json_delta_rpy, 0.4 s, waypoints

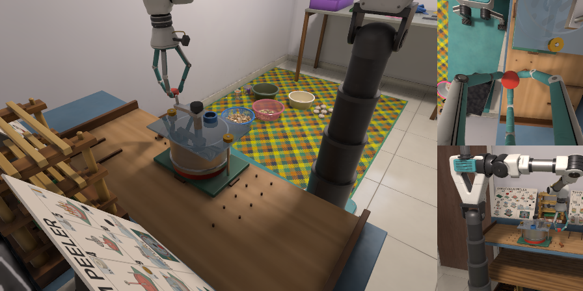R 341 -485 169, 0 5 -100, 93 -38 -2, 34, tips 0 -23 198, 20 12 199, -20 12 199. Base. Camera 866 172 567, -60 -53 -60, -65 76 -2

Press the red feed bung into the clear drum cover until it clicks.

{"arm": {"position": {"x": -8.4, "y": 54.9, "z": 95.7}, "rotation": {"roll": -2.0, "pitch": -0.1, "yaw": 3.4}, "grip": 0.11, "thumb": {"thumb_x": 0.0, "thumb_y": 19.0, "thumb_z": -6.1}, "index": {"index_x": -25.0, "index_y": -14.5, "index_z": -10.1}, "middle": {"middle_x": 26.0, "middle_y": -17.0, "middle_z": -11.0}}, "base": {"forward": -0.1, "left": 0.1, "turn_left": 0.0}}
